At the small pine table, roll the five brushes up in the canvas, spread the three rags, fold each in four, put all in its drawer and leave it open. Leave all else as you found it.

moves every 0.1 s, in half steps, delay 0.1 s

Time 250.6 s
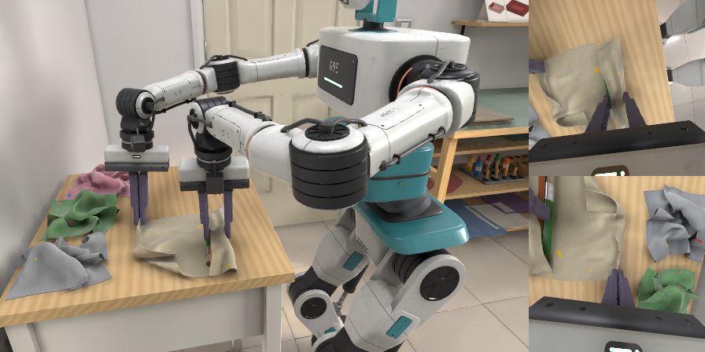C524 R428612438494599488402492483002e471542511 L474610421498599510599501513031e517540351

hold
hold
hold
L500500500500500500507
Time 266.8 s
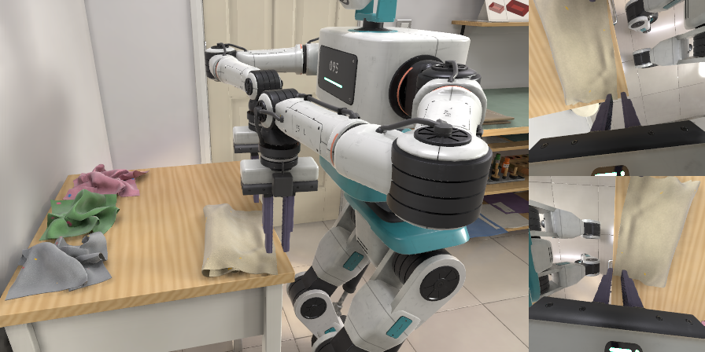C524 R498603450500600500401500487027e469536520 L504603401500600500599500514027e540536334

R480490490497500498510 L477490503503500499510e490490505
R469494486492500498500 L468494506506500501500e489494507
R461494479489500498512e500498519 L459494510508502502512e486500508
R456494476488500497500 L451494512509502501500e484502507
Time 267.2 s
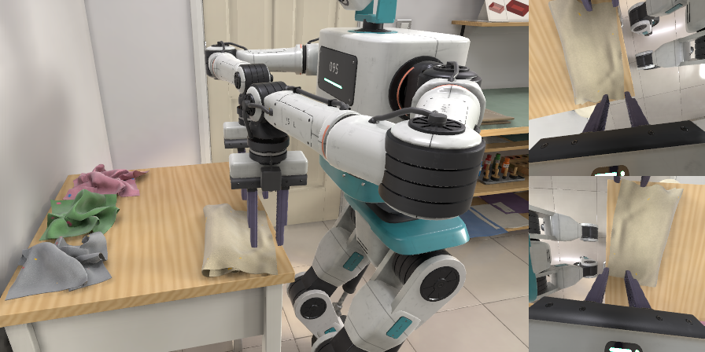C524 R492601448501600496401501487047e469535522 L499601402499600503599500513047e538533335

R451494473485500498511 L447496515511500502511
R449498472485502498500 L446498516511500505500
R451496473485502498509 L446496516511500505509
R457496474486500496500 L450496514510500503500
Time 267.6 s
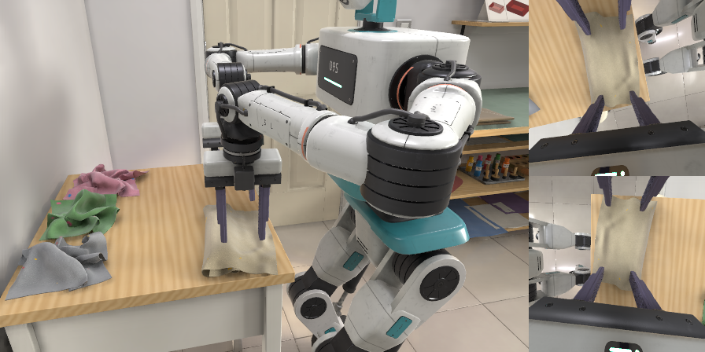C524 R481600442503599485401502488069e469536526 L487600405498599511599501513069e534534337

R462498477488500497503 L458496512508500502503
R472500485491500499500 L469498509506500501500
R480498490493502500500 L480498506503500502500
R491498495
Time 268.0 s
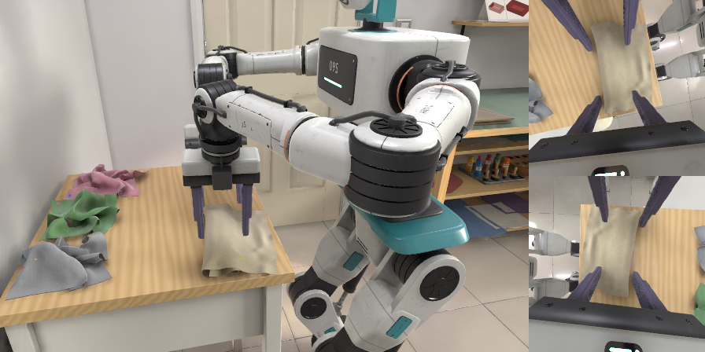C524 R474599437505597478401503487072e470538527 L478599407497599516599501513072e530535339

L497500501
hold
hold
R499508497500498500500 L499508502
R500518493 L498518503
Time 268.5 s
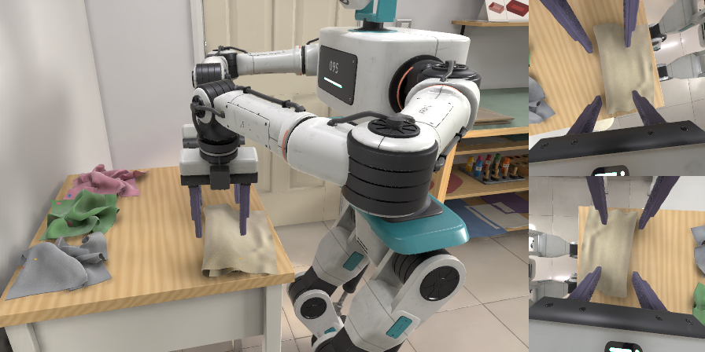C524 R474599437505597476401502488072e470538528 L478599407496599517599502513072e530535340

R501524491 L497526505502500501500
R500526493 L497528505
R501528494 L500528504
R501526494 L500526504
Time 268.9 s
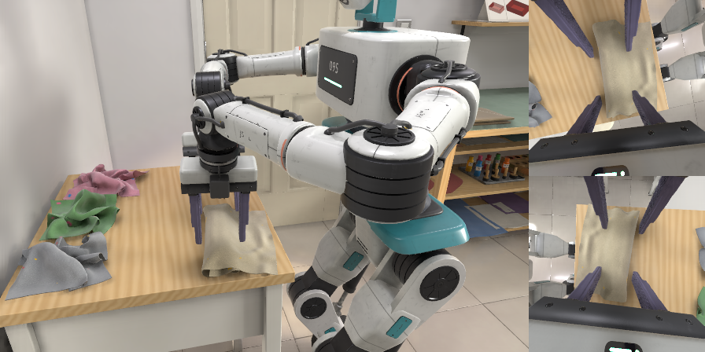C524 R474604435505597477401502487072e470541526 L477604408496598517599502513072e529538340

R501524494 L500526504
R501524494 L500524504
R500524496 L498522503
R500520496 L499520502
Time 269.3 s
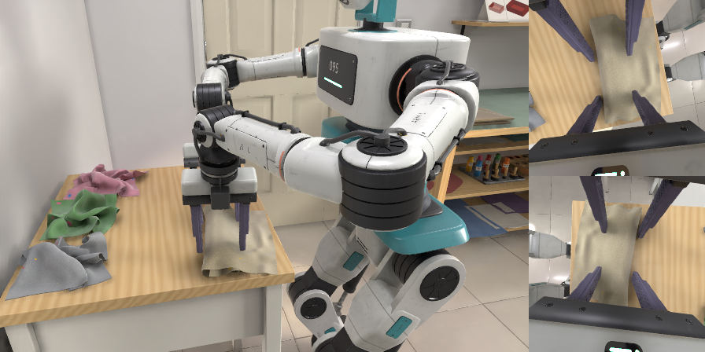C524 R474610434505597477401502487072e470544525 L477610409496598517599502513072e529540341

R502514497 L501516503
R501508498 L499510502
R500504500
hold
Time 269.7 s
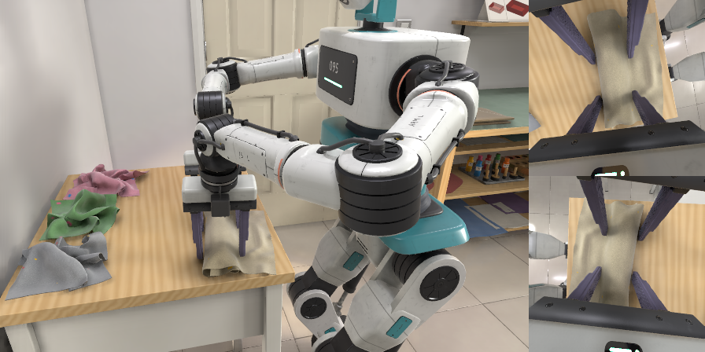C524 R474613433505597477401502487072e470545524 L477613410496598517599502513072e528542341

hold
R500500500500500500497 L500500500500500500497
hold
hold
hold
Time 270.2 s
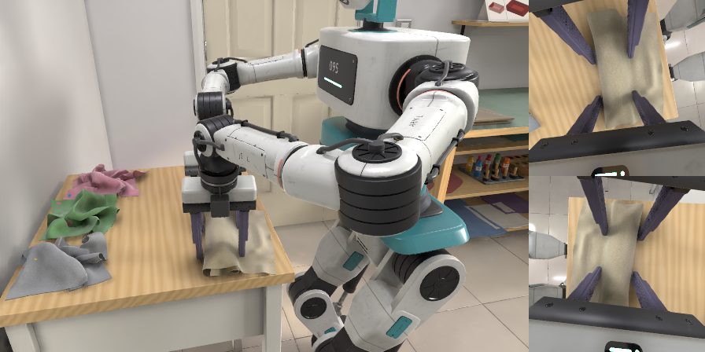C524 R474613433505597476401502487072e470545524 L477613410496598517599502513069e528542341

L500500500500500500497
hold
hold
hold
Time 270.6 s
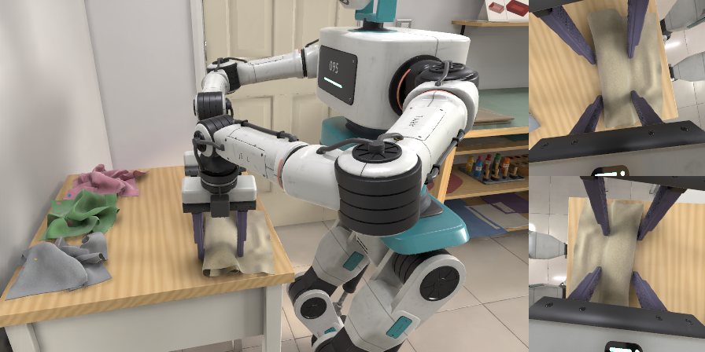C524 R474613433505597476401502487069e470545524 L477613410496598517599502513066e528542341

R498500499500500500497 L500500500500500500497
L498500499
R496500500500500500497 L497500498500500500497
R496500500 L496500500
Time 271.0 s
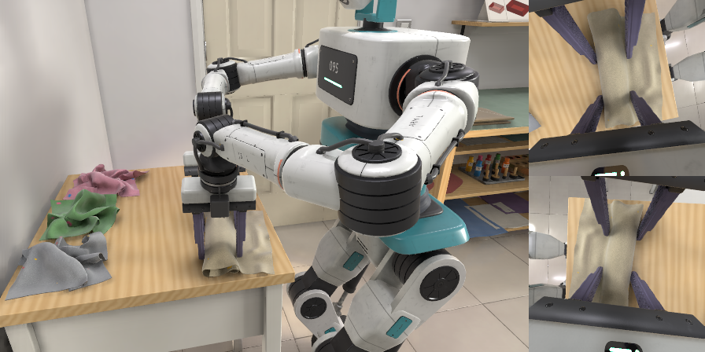C524 R474613433505597477401502487063e470545524 L477613410496598517599502513060e528542341

R496500500500500500497 L496500500500500500497
R496500500 L496500500
R497500498500500500497 L496500500500500500497
R497500498 L496500500
